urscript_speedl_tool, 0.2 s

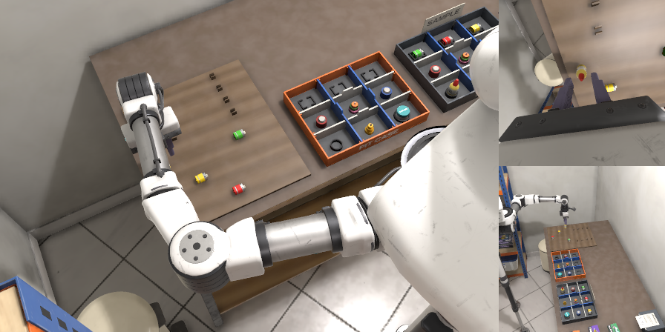R -251 1010 616, 0 100 0, 90 0 44, 35. Base. Camera 1085, -5 87 50, 100 5 0

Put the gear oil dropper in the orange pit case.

speedl(in_tool([0.001, 0.000, 0.085, 0.00, 0.00, 0.00]), a=5)
rq_move(174)
set_base([0.000, 0.000, 0.00])
